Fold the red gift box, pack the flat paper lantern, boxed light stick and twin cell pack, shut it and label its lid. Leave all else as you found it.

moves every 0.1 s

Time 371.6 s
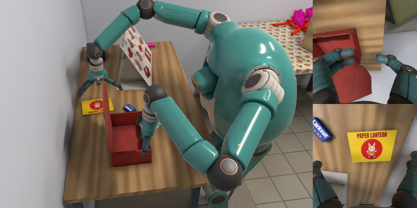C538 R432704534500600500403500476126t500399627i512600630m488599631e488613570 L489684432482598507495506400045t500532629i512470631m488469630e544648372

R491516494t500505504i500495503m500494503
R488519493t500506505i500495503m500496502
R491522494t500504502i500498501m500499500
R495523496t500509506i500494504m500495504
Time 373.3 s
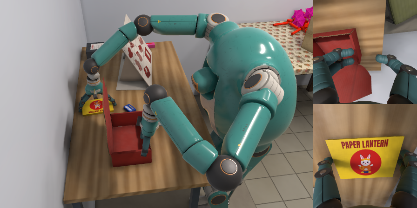C538 R427721531500600500403500476126t500417641i512584641m488584641e486628562 L489684432482598507495506400045t500532629i512470631m488469630e544648371

Rt500507504i500495504m500495504
Rt500503501i500499500m500499500
Rt500508503i500496501m500495501
Rt500512505i500491503m500491503
R500501500t500514505i500490504m500490504
Rt500513505m500490504
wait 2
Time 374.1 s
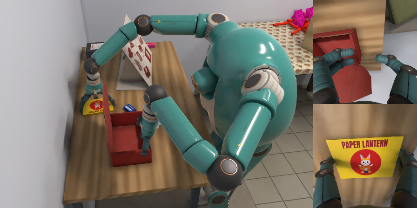C538 R427721531500600500403500476126t500420642i512582642m488582642e486628562 L489684432482598507495506400045t500532629i512470631m488469630e544648371

R500496500
R501490501
R504480505
R508472509
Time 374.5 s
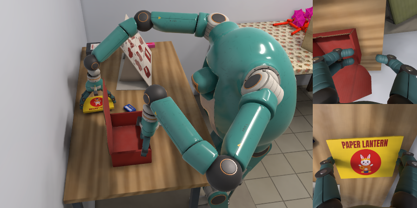C538 R429715533500600500403500476126t500420643i512582642m488582642e486624565 L489684432482598507495506400045t500532629i512470631m488469630e544648371

R514465514
R522462516500499499500e511459527
R531463516500497499500e516457530
R539466514500495499500e520460532
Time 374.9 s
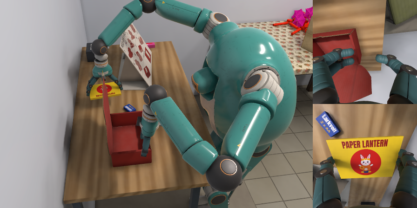C538 R440699539500600500404500473126t500421643i512582642m488582642e491607577 L489684432482598507495506400045t500532629i512470631m488469630e544648371

R544471510500491500500e522466531
R548479503500487499500e521477530
R548485496500483499500e517487525
R545491489500479499500e512491516
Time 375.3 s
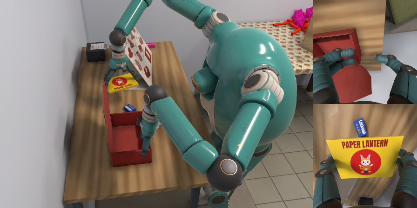C538 R461691540499600500412499452126t500421643i512582642m488582642e500596590 L489684432482598507495506400045t500532629i512470631m488469630e544648371

R537493480500477499500e505492502
R530497473501476499500e498494490
R523498465501475499500e493496482
R517499460500475499500e489499474
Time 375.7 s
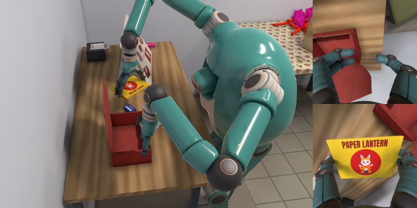C538 R473689527500600500436500423126t500421643i512582642m488582642e500593587 L489684432482598507495506400045t500532629i512470631m488469630e544648371

R513501457500475499500e487502469
R510501455500476499500e487503466
R506501451500476499500e487505461
R501502448500476500500e488508458
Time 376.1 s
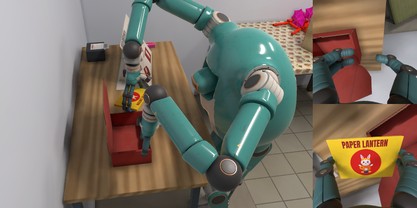C538 R476690507500600501468501405126t500421643i512582642m488582642e494594571 L489684432482598507495506400045t500532629i512470631m488469630e544648371

R497501444499475500500e489513455
R495503443499476500500e491516453
R493506445500479500500e494519452
R493507448500481500500e497520454
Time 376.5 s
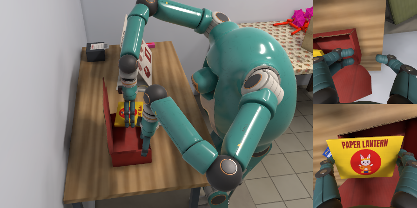C538 R474691482501600501502501400126t500421643i512582642m488582642e490601550 L489684432482598507495506400045t500532629i512470631m488469630e544648371

R493511458500485501500
R494516470500490501500
R495510483499495501500
hold
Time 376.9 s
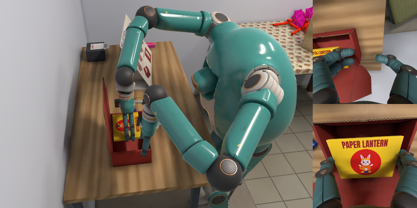C538 R472696471500600500515500401126t500421643i512582642m488582642e490609537 L489684432482598507495506400045t500532629i512470631m488469630e544648371

hold
R500500501
R500501500
R500507500
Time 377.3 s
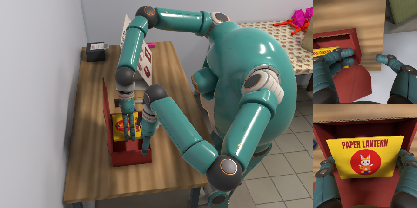C538 R472696471500600500515500401126t500421643i512582642m488582642e490609538 L489684432482598507495506400045t500532629i512470631m488469630e544648371

R500514499
R500522498
R500528498
R500531498e499518492
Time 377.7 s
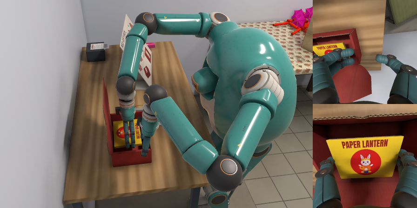C538 R472707471500600500515500401126t500421643i512582642m488582642e489615536 L489684432482598507495506400045t500532629i512470631m488469630e544648371

R500530498e500517491
R500526498e500516493
R500521499e500514495
R500517500e500511496
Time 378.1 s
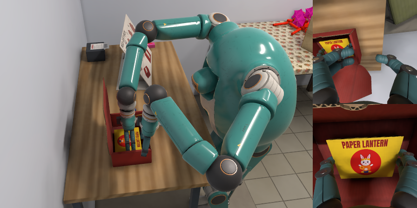C538 R472717470500600500515500401126t500421643i512582642m488582642e489622533 L489684432482598507495506400045t500532629i512470631m488469630e544648371

R500512500
R501507500m500490505
hold
hold
hold
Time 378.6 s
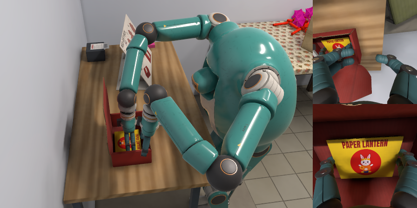C538 R472720470500600500515500401126t500420642i512582642m488582642e489624532 L489684432482598507495506400045t500532629i512470631m488469630e544648371

Rt500508503i500493503m500492503
R500499500t500503501i500498501m500497501
Rt500499500i500501500m500501500
R500497500t500498499i500502498m500502498
R500490500t500497498i500503497m500503497
R500482500t500497497i500504497m500504497
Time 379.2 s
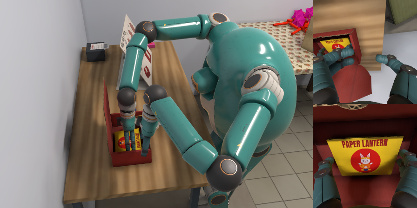C538 R472717470500600500515500401126t500417640i512585639m488584640e489623532 L489684432482598507495506400045t500532629i512470631m488469630e544648371

R501473500t500494496i500505497m500505497
R502467500i500503499
R503462500t500496498e502474506
R503463501e503474505
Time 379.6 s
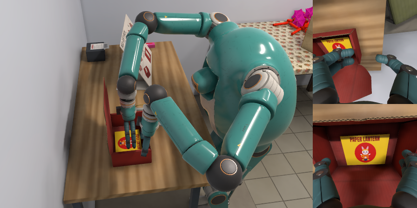C538 R473702470499600500515500401126t500411637i512589638m488588638e490614535 L489684432482598507495506400045t500532629i512470631m488469630e544648371

R502476500t500499499
R501492500
hold
hold
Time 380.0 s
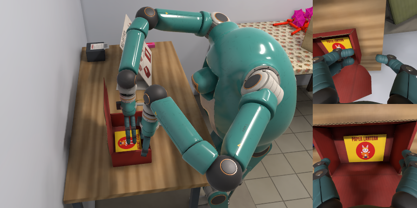C538 R473698470500600500515500401126t500411636i512589638m488588638e490610536 L489684432482598507495506400045t500532629i512470631m488469630e544648371

R501489502t500503503i500494504m500495504
R503479506t500511507i500486508m500487508
R507476517500500501500t500512508i500486508m500487508
R511478530500500502500t500513506i500488505m500486505
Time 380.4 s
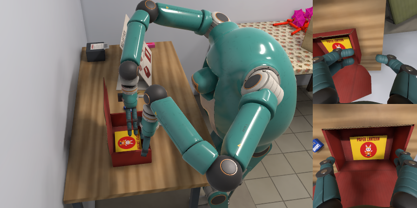C538 R475690475499600500515500401126t500421643i512576645m488577645e491604541 L489684432482598507495506400045t500532629i512470631m488469630e544648371

R514482539499500502500t500510503i500489502m500488502e504473539
R516487545499500502500t500508501i500488501m500490501e507474542
R517490548500500502500i500488500m500487500
R517491548500501502500t500503500i500488500m500487500
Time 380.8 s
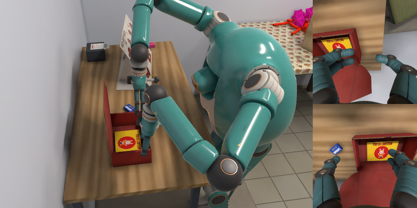C538 R482684495494600499515499401113t500431645i512561647m488561646e493593560 L489684432482598507495506400045t500532629i512470631m488469630e544648371

R517493549500501502500t500509500i500488500m500488500
R516493546500500503500t500511500i500488500m500487500e516485542
R511496528t500510500i500488500m500487500e511491525
R504498509t500509500i500488500m500487500
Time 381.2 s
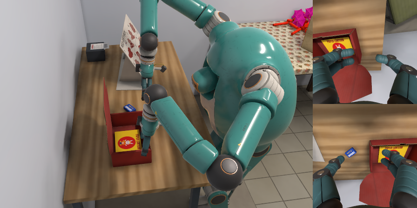C538 R488682511491600498514499401086t500442646i512546647m488545646e499588577 L489684432482598507495506400045t500532629i512470631m488469630e544648371

Rt500509500i500488500m500489500
Rt500509500i500495500m500495500
Rt500510500i500495500m500496500
Rt500511500
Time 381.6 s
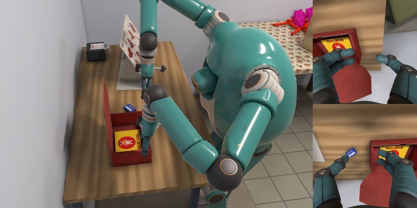C538 R488682511491600498514500401066t500454646i512537647m488537646e499588577 L489684432482598507495506400045t500532629i512470631m488469630e544648371

Rt500510500i500498500
Rt500501500i500497500m500497500 B499498500
Rt500501500i500499500m500499500 B498494500
Rt500503500i500498500m500498500 B496488500
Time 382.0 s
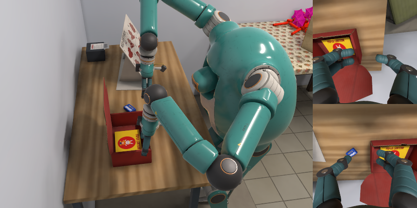C538 R488682512491600499514500401059t500459646i512535647m488535646e499588578 L490684433482598507495506400045t500532629i512470631m488469630e544648373

Rt500509499i500495499m500496499 B494483500
Rt500503500i500501500m500501500 B492478500
B491473500
B490469500
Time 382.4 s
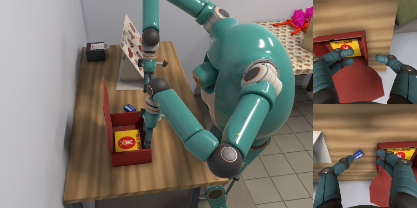C538 R490682523491600499514500401054t500464646i512535647m488535646e501588587 L492684444482598507495506400045t500532629i512470631m488469630e546648382

B488467499
B488466499
B488465500
B488465500
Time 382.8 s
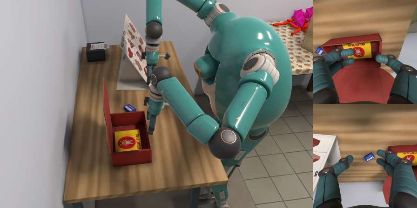C538 R493682539491600499514500401055t500463646i512536647m488536646e504588603 L495684460482598507495506400045t500532629i512470631m488469630e549648398

B488465500
B488467500
B489469500
B491473500
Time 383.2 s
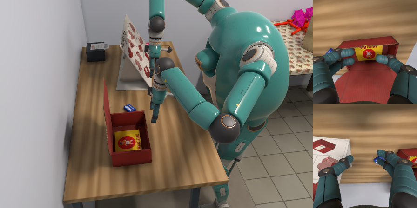C538 R496682554491600498514500401055t500463646i512536647m488536646e507588619 L498684475482598507495506400045t500532629i512470631m488469630e552648413

B492478500
B494482500
B496487500
R500500499 B498493500
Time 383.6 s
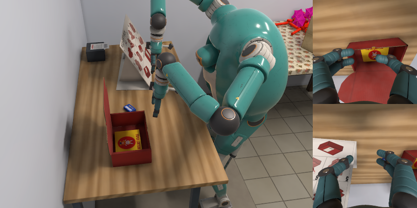C538 R498682561491600498514500401055t500463646i512536647m488536646e509588627 L499684483482598507495506400045t500532629i512470631m488469630e553648422

hold
hold
hold
hold
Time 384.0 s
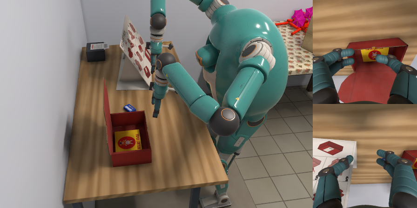C538 R498682561491600499514500401055t500463646i512536647m488536646e509588627 L499684482482598507495506400045t500532629i512470631m488469630e553648422

hold
Re498505502
Re494516508
Re491526512
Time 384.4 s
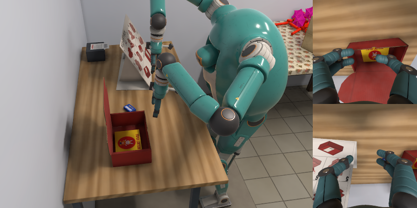C538 R498682561491600499514500401055t500463646i512536647m488536646e507591629 L499684482482598507495506400045t500532629i512470631m488469630e553648422

R500500500e491529512
Re492530511
Re492531510
Re493531508
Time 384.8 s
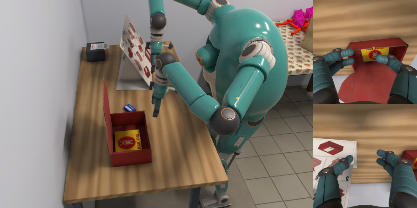C538 R498682561491600499514500401055t500463646i512536647m488536646e504604634 L499684483482598507495506400045t500532629i512470631m488469630e553648422

R501501500e494533507
Re495532505
Re495534503
Re496535502
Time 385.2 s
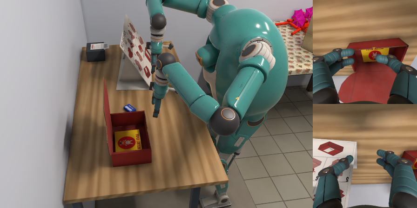C538 R498682561491600499515500401055t500463646i512536647m488536646e501619636 L499684483482598507495506400045t500532629i512470631m488469630e553648422

R500500499e498529500
R500501500500501500500e499517499
hold
R500500500500500500500
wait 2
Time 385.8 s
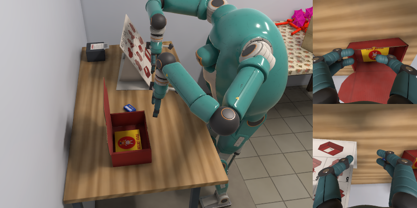C538 R498682561491600499514500401055t500463646i512536647m488536646e501627637 L499684483482598507495506400045t500532629i512470631m488469630e554648422

R502500513
R502499528
R501498544
R499497554
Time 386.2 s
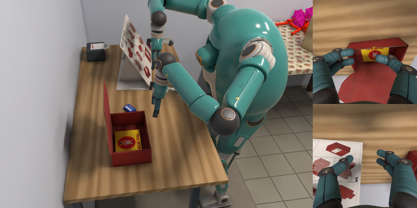C538 R498681572491600498514500401055t500463646i512536647m488536646e506626648 L499684482482598507495506400045t500532629i512470631m488469630e554648422

R496497559
R493497560
R492497563501500500500
R493498565501500502500
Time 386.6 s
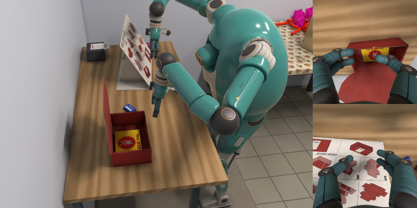C538 R495680599491600498514500401055t500463646i512536647m488536646e525620670 L499684483482598507495506400045t500532629i512470631m488469630e554648422

R496500567500500503500
R500501569500500504500
R505502569500501505500
R512502567500501505500
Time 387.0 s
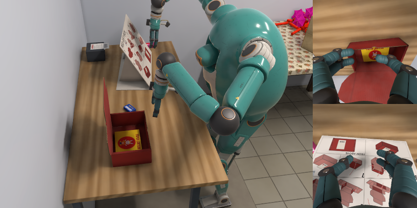C538 R495680628485599497513499401055t500463646i512536647m488536646e554608683 L499684483482598507495506400045t500532629i512470631m488469630e554648422

R517502562500500505500e563466500
R520502557500500505500e557472494
R518503555500500505500e547478491
R513505556500500505500e536484491
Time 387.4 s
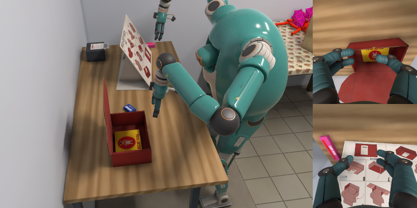C538 R502682653477597497513499401055t500463646i512536647m488536646e579595681 L499684483482598507495506400045t500532629i512470631m488469630e553648422

R505507557500500505500e524492495
R499510556500500505500
R492511556500500505500
R488513555500500505500
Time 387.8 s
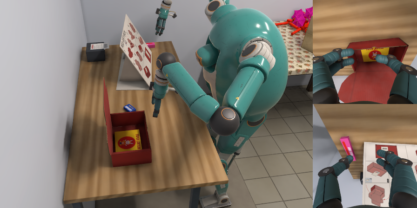C538 R502685678469595496512499401055t500463646i512536647m488536646e585594680 L499684483482598507495506400045t500532629i512470631m488469630e554648422

R486517548500500505500
R485520539500500504500
R486525526501500503500
R487527515501500502500
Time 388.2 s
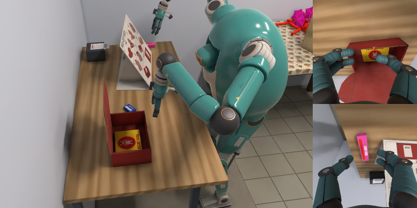C538 R495694695464593495512499401055t500463646i512536647m488536646e578600683 L499684483482598507495506400045t500532629i512470631m488469630e554648422

R492518507
hold
hold
hold
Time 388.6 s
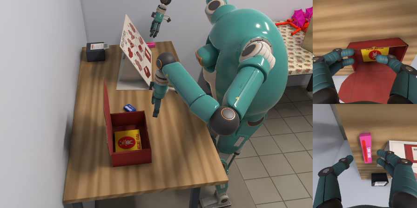C538 R493698697463593495512500401055t500463646i512536647m488536646e574602684 L499684483482598507495506400045t500532629i512470631m488469630e553648422

hold
hold
R500500499
hold
R500500499
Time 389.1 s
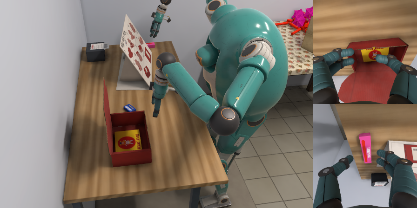C538 R493699697463593496512500401055t500463646i512536647m488536646e574602684 L499684483482598507495506400045t500532629i512470631m488469630e553648422

hold
hold
R497505499500499500500
R495511497500498500500
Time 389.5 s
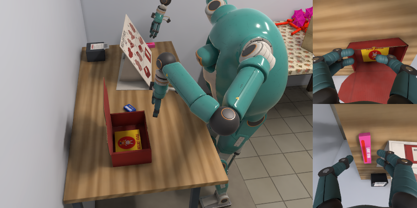C538 R492700696463593495513500401055t500463646i512536647m488536646e573603684 L499684483482598507495506400045t500532629i512470631m488469630e553648422

R492518495500496500500
R490522496500496500500
R490524496500497500500
R491524497500498500500
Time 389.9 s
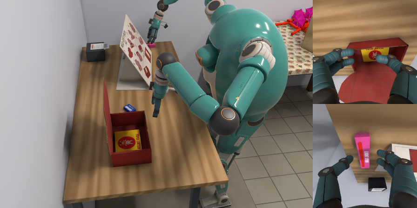C538 R488710695463593493518500402055t500463646i512536647m488536646e566607685 L499684483482598507495506400045t500532629i512470631m488469630e553648422

R494521498
R496517499
R498513500
R498510500
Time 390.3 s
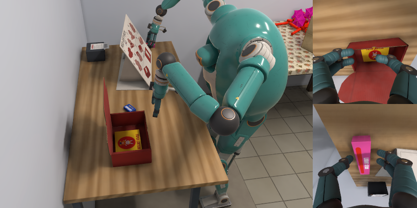C538 R486717694463593493518500402055t500463646i512536647m488536646e560611685 L499684483482598507495506400045t500532629i512470631m488469630e553648422

R499505500
hold
hold
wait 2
Rt500509500i500491500m500492500
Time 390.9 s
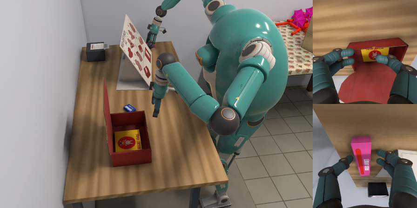C538 R486717694463593493518500402055t500464646i512536647m488536646e560611685 L499684483482598507495506400045t500532629i512470631m488469630e553648422

Rt500512500i500488500m500488500
Rt500512500i500488500m500488500
Rt500501500i500497500m500496500
Rt500505498i500497499m500498499
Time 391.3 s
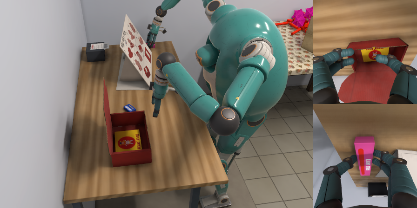C538 R486717694463593493518500402035t500473646i512526647m488525647e560611685 L499684483482598507495506400045t500532629i512470631m488469630e553648422

Rt500510497i500493498m500495499
Rt500514496i500490497m500491498
Ri500490497
Ri500488497m500490497
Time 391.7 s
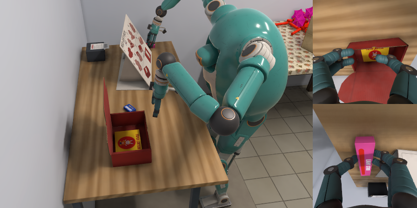C538 R486717694463593493518500402031t500476645i512525646m488524646e560611685 L499684483482598507495506400045t500532629i512470631m488469630e553648422

Rt500512496
hold
Ri500489497
hold
R500498500
R501493500
R503484501
